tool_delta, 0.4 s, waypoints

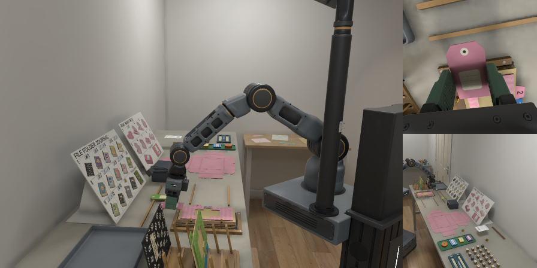R -103 502 1068, -15 99 1, 7 0 100, 49. Base. Camera 581, 0 22 97, 100 -1 0

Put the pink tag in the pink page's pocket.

R403521491500498499490
